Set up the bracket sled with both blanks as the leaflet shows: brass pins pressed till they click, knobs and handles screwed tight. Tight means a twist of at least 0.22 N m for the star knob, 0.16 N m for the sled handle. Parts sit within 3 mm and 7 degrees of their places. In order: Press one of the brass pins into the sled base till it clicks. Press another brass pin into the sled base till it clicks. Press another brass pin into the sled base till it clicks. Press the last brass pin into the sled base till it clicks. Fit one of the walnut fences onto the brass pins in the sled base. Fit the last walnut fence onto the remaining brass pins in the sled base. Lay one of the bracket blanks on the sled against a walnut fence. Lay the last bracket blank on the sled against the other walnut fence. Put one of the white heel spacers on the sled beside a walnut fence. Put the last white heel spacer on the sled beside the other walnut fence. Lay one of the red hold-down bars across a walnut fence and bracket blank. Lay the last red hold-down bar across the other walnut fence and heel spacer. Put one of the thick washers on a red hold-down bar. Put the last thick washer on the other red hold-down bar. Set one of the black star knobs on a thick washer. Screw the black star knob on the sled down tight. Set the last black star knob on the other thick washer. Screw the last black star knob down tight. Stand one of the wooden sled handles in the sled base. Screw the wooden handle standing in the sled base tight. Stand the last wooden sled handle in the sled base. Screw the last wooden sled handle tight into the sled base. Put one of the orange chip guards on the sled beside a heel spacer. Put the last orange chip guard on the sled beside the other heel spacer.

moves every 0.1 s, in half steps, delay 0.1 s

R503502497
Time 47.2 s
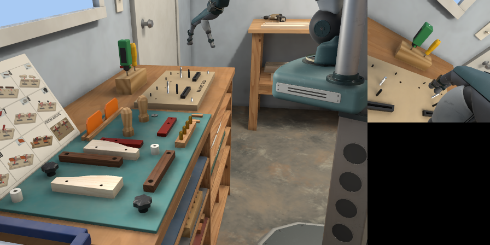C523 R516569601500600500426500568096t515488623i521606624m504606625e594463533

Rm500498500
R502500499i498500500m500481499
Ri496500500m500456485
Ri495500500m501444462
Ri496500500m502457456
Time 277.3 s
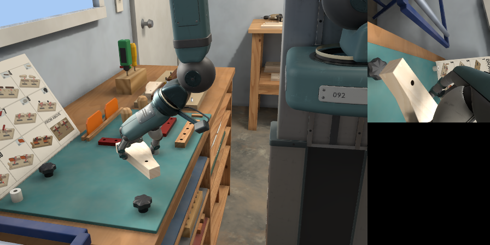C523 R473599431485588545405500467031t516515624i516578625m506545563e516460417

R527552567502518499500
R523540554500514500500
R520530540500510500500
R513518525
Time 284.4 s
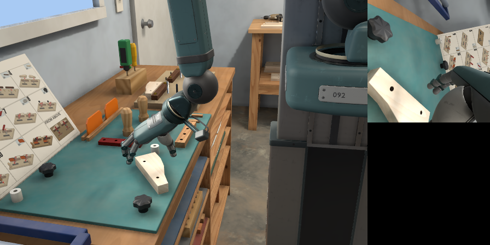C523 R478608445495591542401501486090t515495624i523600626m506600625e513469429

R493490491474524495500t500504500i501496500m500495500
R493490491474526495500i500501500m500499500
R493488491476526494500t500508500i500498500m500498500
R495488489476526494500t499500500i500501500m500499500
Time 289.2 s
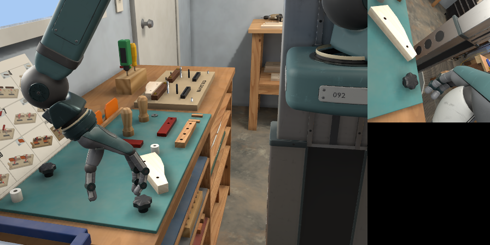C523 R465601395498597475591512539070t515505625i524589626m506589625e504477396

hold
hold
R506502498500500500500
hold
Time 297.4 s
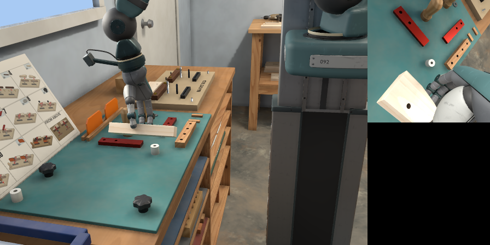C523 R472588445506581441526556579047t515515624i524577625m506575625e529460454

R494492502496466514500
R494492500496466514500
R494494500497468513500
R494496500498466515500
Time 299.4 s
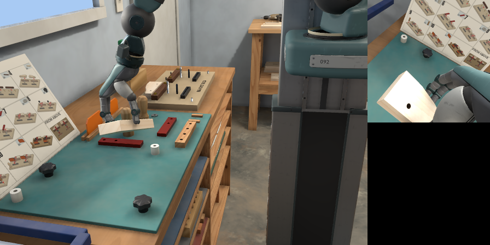C523 R463585445528592472413537534047t515515624i524577625m506575625e534455455

R498502486512468513500
R498502486512468513500
R498502486513468515500
R500502485513470515500
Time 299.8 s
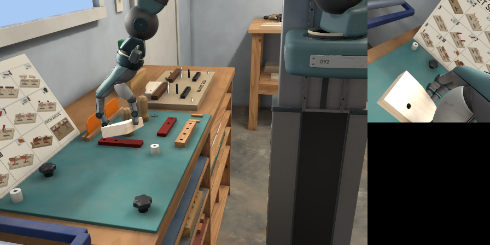C523 R462586445523597488404524511047t515515624i524577625m506575625e534454454

R500502485514470515500
R498502484514470515500
R498502484516470514500
R500504485516470514500
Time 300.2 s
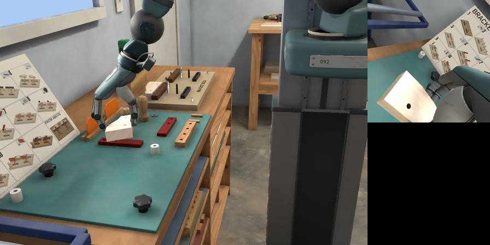C523 R460586445513599502401513489047t515515624i524577625m506575625e534454453

R502504485514474515500
R502502485514478513500
R502502485511482509500
R502502485510486506500
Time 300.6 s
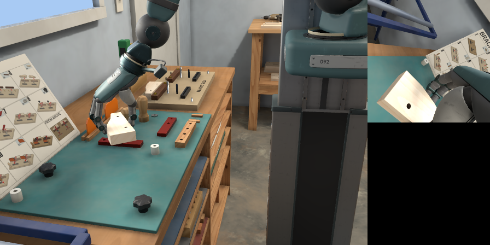C523 R459587445502599514405506471047t515515624i524577625m506575625e534455452

R502502485505492505500
hold
hold
R505500488
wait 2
R504500486
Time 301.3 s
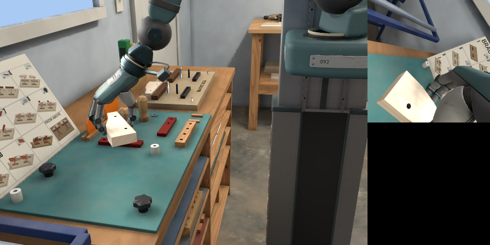C523 R458587444499599517406505466047t515515624i524577625m506575625e533455452

R505500482
hold
hold
hold
Rt503527494i498486498 B499500500
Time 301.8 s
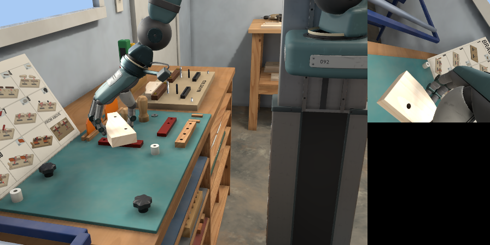C523 R458587444499599517406505466047t515515624i524577625m506575625e533455451

B494500500
B485500500
B476500500
B467500500
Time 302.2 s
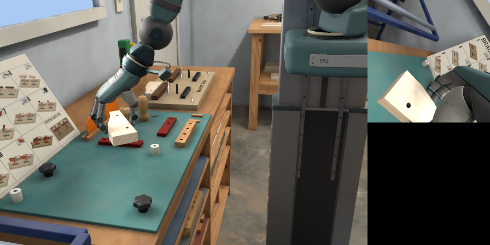C523 R459587448499599517406505466047t516515624i523577625m506575625e534455454

B459500499
B452500499
B445500499
B440500500
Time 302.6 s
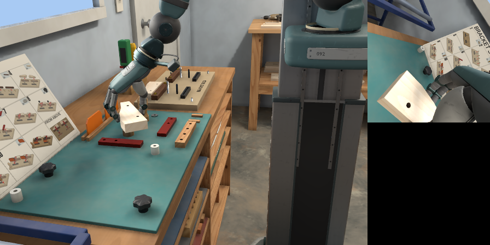C523 R464587466499599517406505466047t516515624i523577625m506575625e538455471

B436500500
B433500499
Rt501527494 B432500499
B431500499
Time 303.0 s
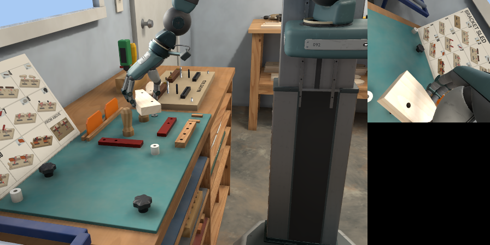C523 R470587491499599517406505466047t516515624i523577625m506575625e545455498

B433500499
B435500499
B439500499
B443500499
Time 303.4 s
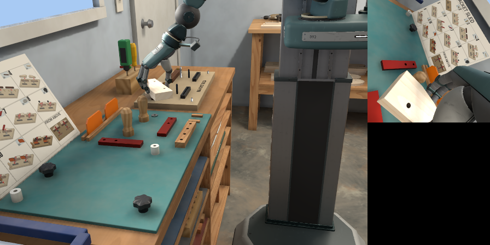C523 R478587523499599517406505466047t516515624i523577625m506575625e552455527

B448500500
B456500499
B464500500
Rt500527494 B471500500
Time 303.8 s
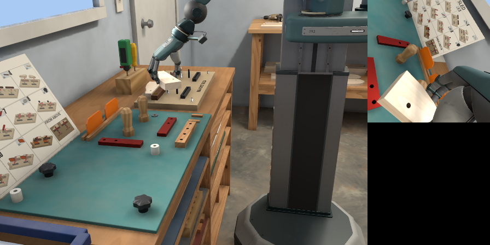C523 R484586545498599517406504467047t516515624i523577625m506575625e557455549

B480500500
B490500500
B497500497
B500500487
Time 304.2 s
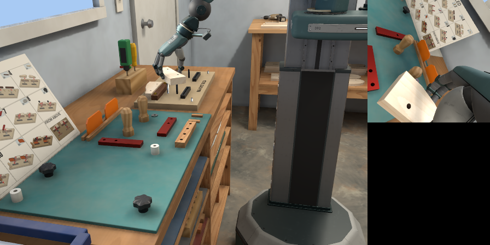C523 R487586553498599516406504467047t515515624i523577625m506576625e557458558

B501500472
B501500458
R517492485 B500500446
B500500437
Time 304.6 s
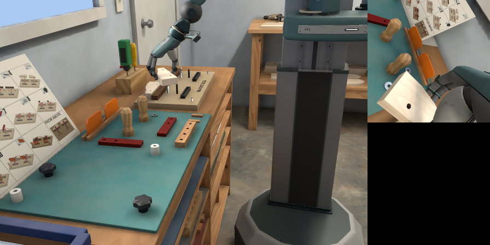C523 R481589562501599517404505474047t515515624i523577625m506576625e556458563

R523486492 B500500431
B499500428
B500500429
R474518509 B501500431
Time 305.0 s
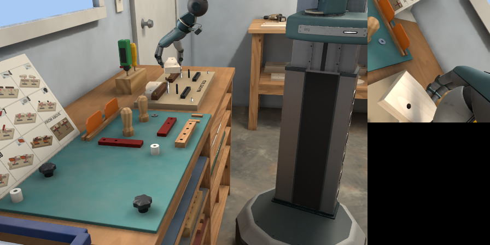C523 R485586593503598518400504497047t515515624i523577625m506575625e555457578

B501500437
R513490496 B501500443
B501500457
R497500497 B500500473
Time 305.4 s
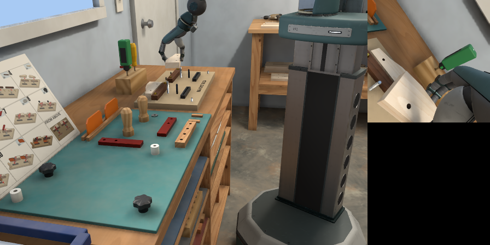C523 R489587618507598516401504515047t515515624i523577625m506576625e555458591

B500500488
R502500499
R505496495
hold
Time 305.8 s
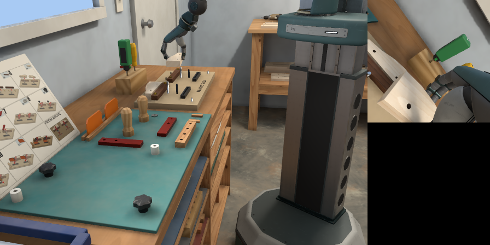C523 R489587623508598516402505519047t515515624i523577625m506576625e555458594

hold
hold
hold
hold
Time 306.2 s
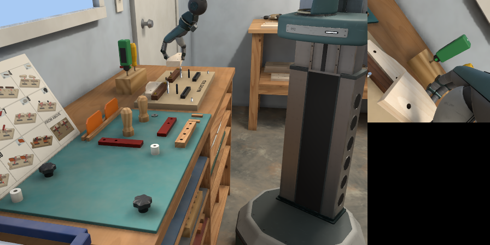C523 R489587623508598516402505519047t515515624i523577625m506576625e556458594

hold
hold
R488514522500504500500
R474528547500508500500
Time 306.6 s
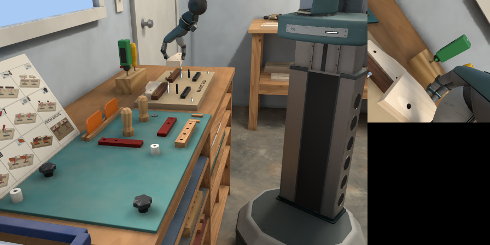C523 R489587623508598516402505518047t515515624i523577625m506576625e556458594

R464538564500508500500
R462542573500510500500
R467542576500510500500
R469542575500510500500
